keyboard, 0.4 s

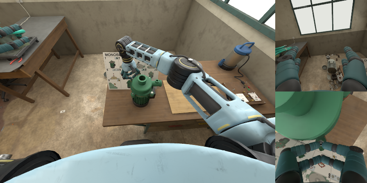R -43 479 416, 9 99 -8, -89 5 -45, 3, tips 19 -10 110, 19 10 109, -19 6 108, -19 -5 109. L -455 148 320, -12 7 99, 98 14 11, 112, tips 19 66 131, 19 -66 131, -19 -66 131, -19 66 131. Base. Camera 675, 0 84 53, 100 0 0

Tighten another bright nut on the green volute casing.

R> a7 s4 k2 q24 j2 z7 thumb 0 -7 2 index 0 8 4 middle 0 8 3 ring 0 -7 3
